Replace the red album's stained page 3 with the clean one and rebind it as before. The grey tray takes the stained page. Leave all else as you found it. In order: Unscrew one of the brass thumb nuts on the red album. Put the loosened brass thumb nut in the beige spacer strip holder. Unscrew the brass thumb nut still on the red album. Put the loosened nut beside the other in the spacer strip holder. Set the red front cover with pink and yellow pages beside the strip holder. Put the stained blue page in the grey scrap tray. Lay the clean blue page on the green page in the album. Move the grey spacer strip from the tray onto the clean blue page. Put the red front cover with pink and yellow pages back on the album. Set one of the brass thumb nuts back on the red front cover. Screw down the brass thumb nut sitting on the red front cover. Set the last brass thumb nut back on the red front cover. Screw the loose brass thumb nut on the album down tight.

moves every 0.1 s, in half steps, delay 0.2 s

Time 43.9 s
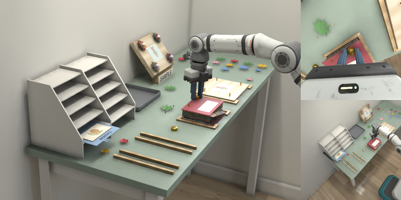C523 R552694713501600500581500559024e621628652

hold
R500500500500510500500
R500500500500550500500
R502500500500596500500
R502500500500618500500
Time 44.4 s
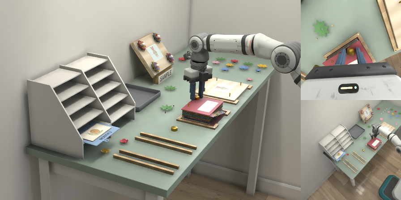C523 R552694713500600500589500546031e621628652

R500500500500622500500
R500500500500622500500
R500500498500624498500
R500498498500624498500
R500500500500622500500
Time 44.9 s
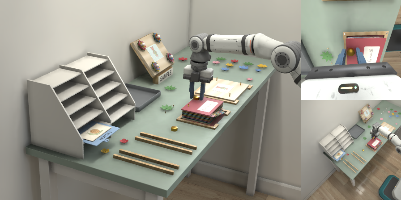C523 R553694713501600500574499433031e621628653

R500500500500622500500
R502498500500624500500
R500498500500624500500
R500498500500622500500
R500500500500622498500
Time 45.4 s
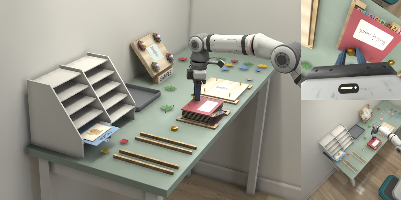C523 R552694713500600500483500401031e621628652

R500500500500622498500
R500500500500622500500
R502498500500624500500
R502500500500624500500
R500500500500622500500
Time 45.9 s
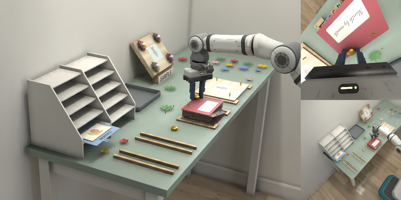C523 R553694713501600499404500472031e621628653

R500500500502622500500
R500498500500624498500
R500498500500624500500
R500500500500622500500
R500500500500622500500
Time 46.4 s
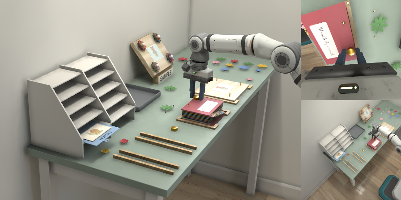C523 R552694713501600499433501574031e621628653

R500500500500624500500
R500500500500624498500
R500498500500614498469
R500500500502572500500
R502500500502528500500
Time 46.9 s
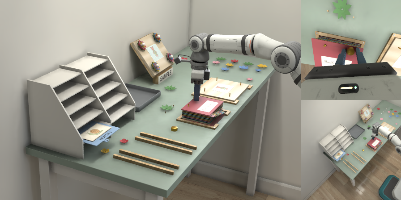C523 R552694713501600499536501593031e621629653

hold
hold
hold
R502498502500492500500
R502498502500450500500
R502498502500404500500
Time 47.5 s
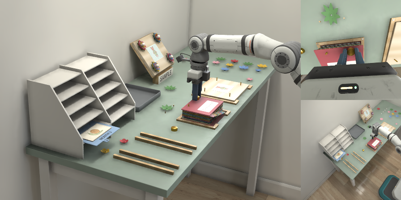C523 R552694713501600500547500588023e621628653

R502498500500380500500
R502498500500376500500
R502498500500376500500
R502498500498376500500
R502498500498376500500
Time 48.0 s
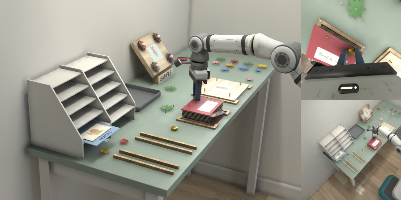C523 R552694713501600500460500592023e621628652

R502498500500376500500
R502498500500378500500
R502498500498378500500
R502498500498376500500
R502498500500376500500
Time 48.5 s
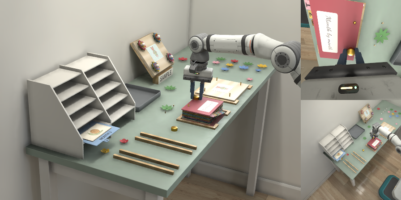C523 R552694713501600500400500493023e621628652

R502498500500378500500
R502498500500378500500
R502498500500376500500
R502498500500376500500
R502498500498378500500
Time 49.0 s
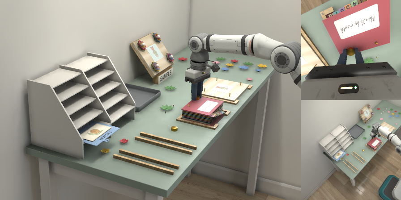C523 R552694713501600500463500407023e621628652

R502498500498378500500
R502498500498376502500
R502498500498376500500
R502498502500378500500
R502498502500378500500
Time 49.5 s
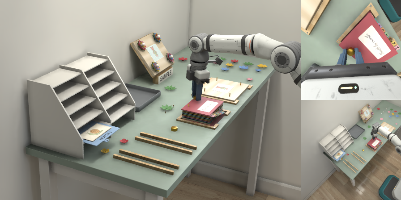C523 R552694713500600500559500419023e621628653

R502498502500376500500
R502498502500376500500
R502498502500378500500
R502498502500386500500
R502498502500426500500
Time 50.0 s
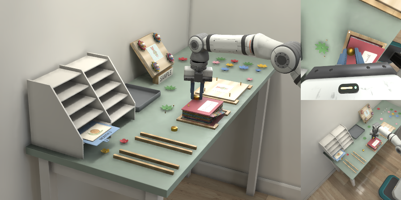C523 R552694713501600500598499518023e621628652

hold
R502498502500496500500
hold
R502498502500500500510
R502498502500500500508
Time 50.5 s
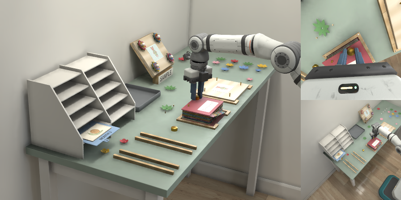C523 R552694713501600500581500558023e621628652

hold
R500498500
R498500498500510500500
R500500498500550500500
R500500500500594500500
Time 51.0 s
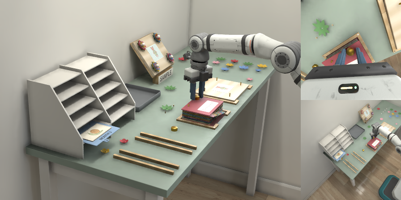C523 R552694713501600500585499553031e621628653

R500500500500618500500
R500500500500622500500
R500498500500624500500
R500498500500624500500
R500500500500622498500
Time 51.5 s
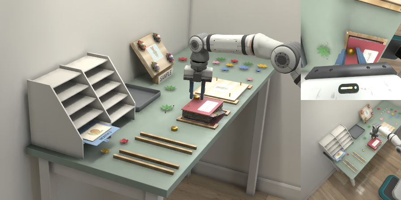C523 R552694713500600500587500451031e621628653

R502500500500622498500
R500500500500624500500
R500498500500624500500
R500500500500622498500
R500500500500622498500
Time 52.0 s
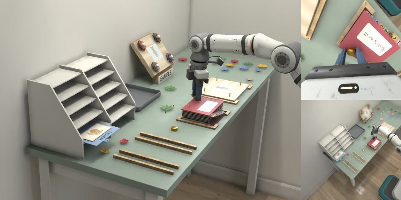C523 R552694713500600499494499400031e621628653

R500500498500622500500
R502498498502624500500
R502498500500624500500
R500500500500622500500
R500500500500622500500
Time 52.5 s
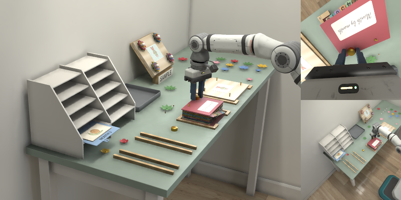C523 R552694713500600500412500452031e621628652

R500500500500622498500
R500498500500624500500
R500500500500624500500
R500498500500622500500
R500500500500622500500
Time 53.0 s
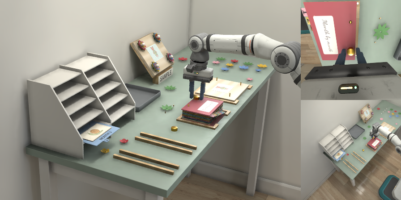C523 R552694713500600499425501566031e621628653

R500500500500624500500
R502498500500624498500
R500500500500622498500
R500500500502614500469
R500500500502574500500
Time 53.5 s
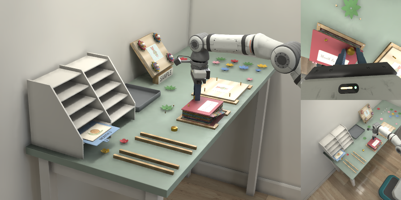C523 R552694713501600499516501599031e621629653

hold
R500500502500504500500
R500500502500492500500
R500500502500450500500
R500500502500404500500
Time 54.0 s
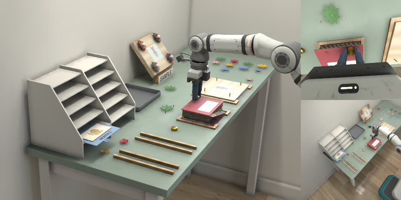C523 R552694713501600500542500591024e621628653

R500500502500380500500
R500500500500376500500
R500500500498374500500
R500500500498374500500
R500500500498376500500
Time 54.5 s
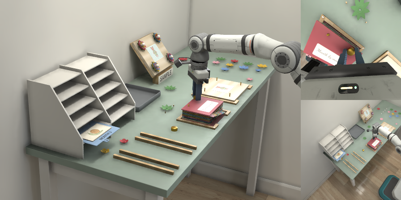C523 R552694713501600500450500587024e621628652

R502500500498378500500
R502500500498378500500
R502500500500378500500
R502500500500376500500
R502500500498376500500
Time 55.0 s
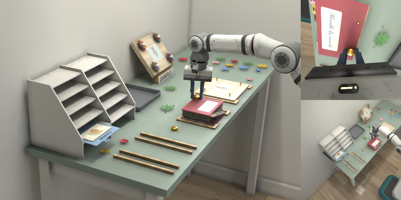C523 R552694713500600500402500482024e621628652

R502500500498378500500
R502500500500378500500
R502500500500376500500
R502498500500376500500
R502500500500378500500
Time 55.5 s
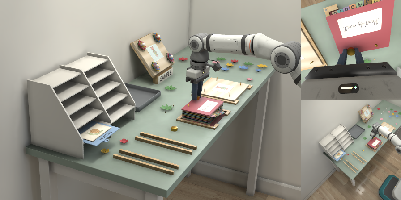C523 R552694713501600500474500403024e621628652

R502500500498378500500
R502500500498376500500
R502498502498376500500
R502500502500376500500
R502500502500378502500
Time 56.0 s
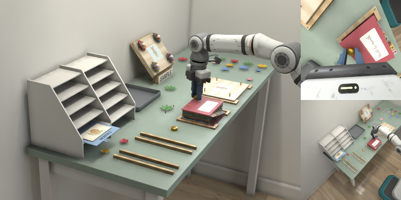C523 R552694713501600500568499426024e621628653

R502500502500378500500
R502500502500378500500
R502500502500376500500
R502500502500384500500
R502500502500426500500
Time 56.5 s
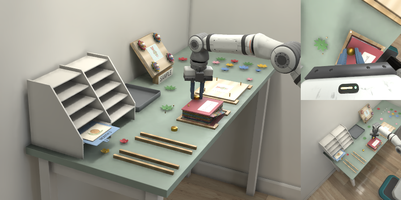C523 R552694713501600500596499529024e621628652

hold
R500500502500496500500
hold
R500500502500500500510
R500500502500500500507
hold
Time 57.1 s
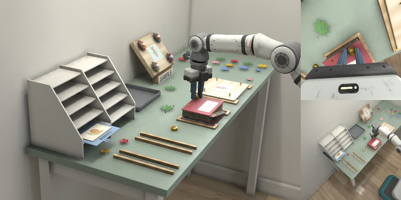C523 R552694713501600500581499558024e621628653

hold
R500498498500510500500
R502498498500550500500
R500500500500596500500
R500500500500618500500
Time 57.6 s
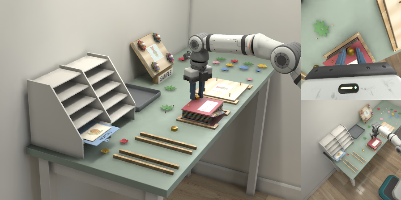C523 R552694713501600500589499546031e621628653

R500500500500622500500
R502498500502622500500
R500498500502624498500
R500500500500624498500
R500500500500622500500
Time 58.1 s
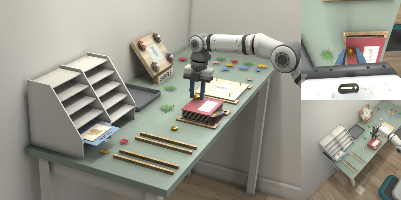C523 R553694713501600500581499442031e621628652

R502498500500622500500
R500498500500624500500
R500500500500624500500
R500500500500622500500
R500498500500622500500
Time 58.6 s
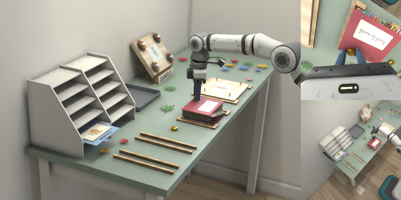C523 R552694713500600500483500401031e621628653

R500500500500624498500
R500500500500624498500
R500500498500622500500
R500500500500622500500
R502500500500622500500
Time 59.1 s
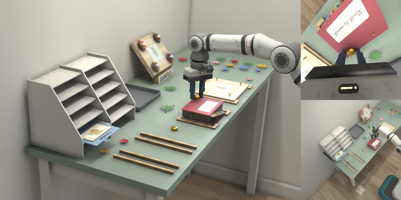C523 R552694713501600499401500483031e621628653

R500500500500624500500
R500498500502624500500
R500498500502622498500
R500500500500622500500
R500500500500624500500
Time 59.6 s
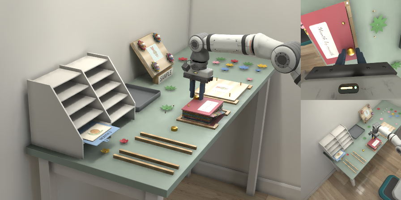C523 R552694713501600500433501574031e621628652

R502498500500624500500
R500500500500622500500
R500500500500614500469
R500500500500574500500
hold
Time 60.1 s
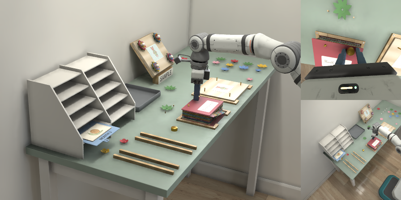C523 R552694713500600499542500591031e621628653

hold
hold
hold
R502498502500492500500
R502498502500450500500
R502498502500406500500
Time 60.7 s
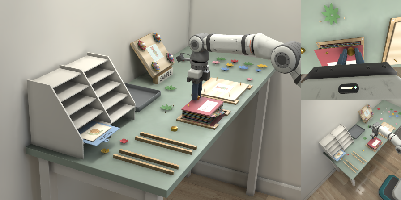C523 R552694713500600499546501589024e621628653

R502498500500382500500
R502498500500376500500
R502498500500376500500
R502498500500376500500
R502498500500376502500
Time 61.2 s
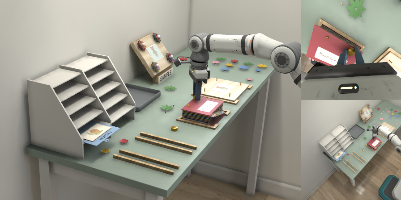C523 R552694713501600500460501592024e621628652

R502498500500376502500
R502498500500378500500
R502498500500378500500
R502498500500376500500
R502498500500376500500
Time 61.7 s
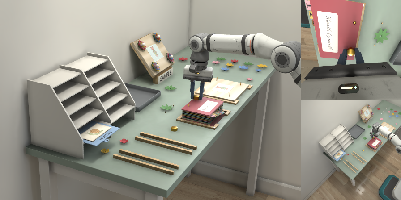C523 R552694713501600500400501504024e621628652

R502498500498378500500
R502498500498378500500
R502498500500376500500
R502498500500376502500
R502498500498378500500
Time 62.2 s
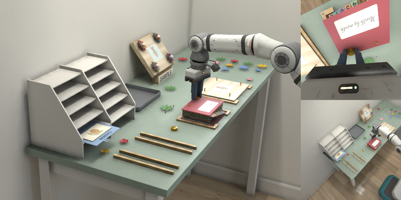C523 R552694713501600500453500412024e621628652

R502498500500378500500
R502498500500376500500
R502498500498376500500
R502498502498378500500
R502498502500378500500
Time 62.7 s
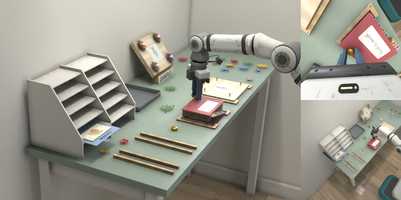C523 R552694713500600500559500419024e621628652

R502498502500376500500
R502498502500376500500
R502498502500378500500
R502498502500386500500
R502498502500426500500
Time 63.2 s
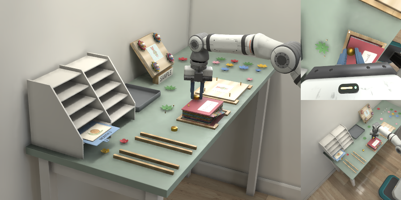C523 R552694713501600500598499518024e621628653

hold
R502498502500496500500
hold
R502498502500500500510
R502498502500500500507
hold
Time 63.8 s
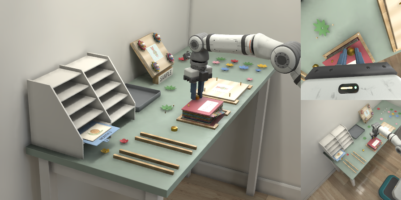C523 R552694713501600500581500558024e621628652

hold
R500500498500510500500
R498500498500550500500
R500500500500594500500
R500500500500616500500
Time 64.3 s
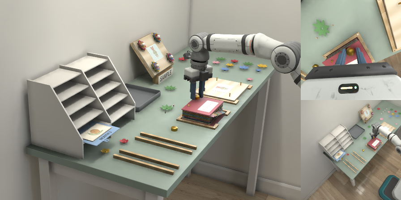C523 R553694713501600500585499553031e621628653

R500500500500620500500
R500498498500620500500
R500500500500620500500
R500500500500620498500
R500500500500622498500
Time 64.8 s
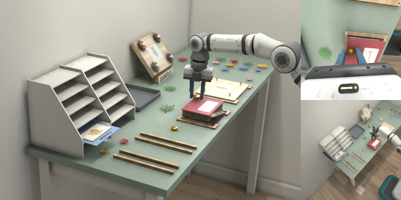C523 R552693713500600499588500453031e621628653

R500498500500622498500
R502498500500620500500
R500500500500620500500
R500500500500620500500
R500500500500620498500
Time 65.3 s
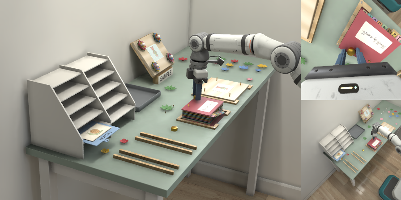C523 R553694713500600499487499401031e621628653

R502500500500622498500
R500500500502622500500
R500498498502620500500
R500498498500620500500
R500500500500620500500
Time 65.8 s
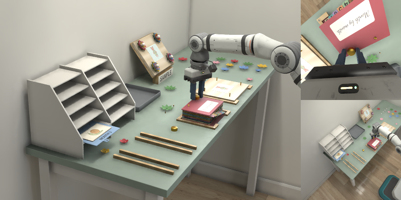C523 R552694713501600500410501456031e621628652

R500500502500622500500
R500498500500622500500
R502498500500620500500
R502500500500612500469
R500500500500572500500
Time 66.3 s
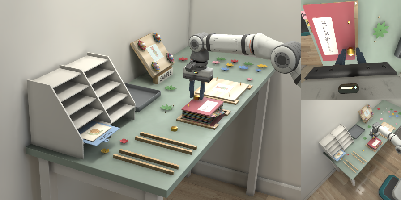C523 R552693713501600500427501569031e621628653

R500500500500528500500
hold
hold
hold
R500498500500492500500
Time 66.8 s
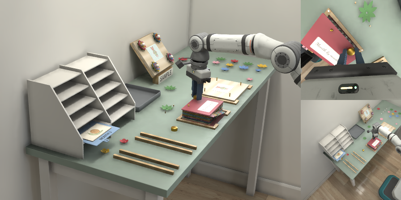C523 R553694713500600499453501588023e621628653

R500498500500450500500
R500498500500406500500
R500498500500384500500
R500498500500380500500
R500498500500380502500
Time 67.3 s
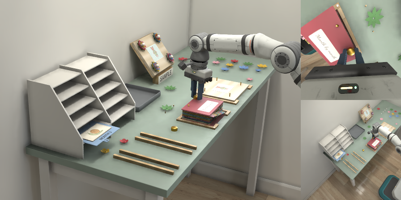C523 R552694713501600500419501559023e621628653

R502498500500380502500
R502498500500380500500
R502500500498378500500
R502500500498378500500
R502498500500380500500
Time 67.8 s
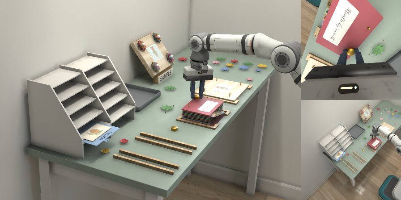C523 R552693713501600500416500445023e621628653

R502498500500380500500
R502498500498380500500
R504498500498378500500
R504498500498378502500
R502500500500380500500
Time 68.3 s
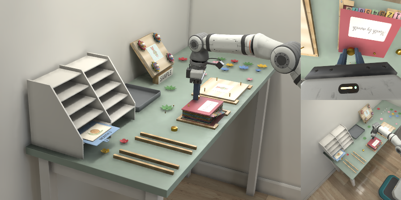C523 R552693713501600500500500400023e621628652

R502500502500380500500
R502498502500380500500
R502498502500378500500
R502500502500378500500
R502500502500380500500
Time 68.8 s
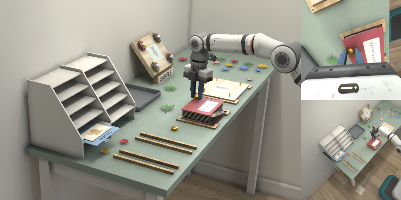C523 R552693713500600500589500454023e621628652

R502500502500380500500
R500498502500388500500
R500492502500428500500
R500486502500472500500
R500482502
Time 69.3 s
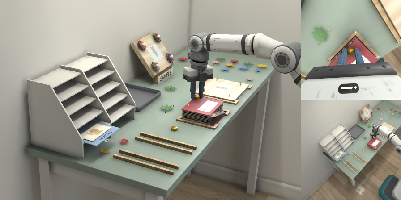C523 R552693713501600499583499556023e621628653

R500484500
hold
R500496500
hold
hold
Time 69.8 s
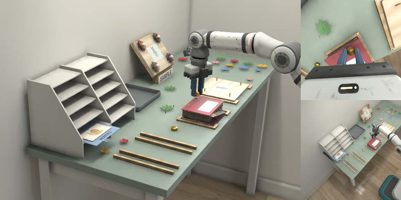C523 R552690714501600500581499558023e621628653

R496500488500506500500
R490500474500516500500
R477498452500530502500
R467498430500544502500
R455498407500556500500
R446498393500566500500
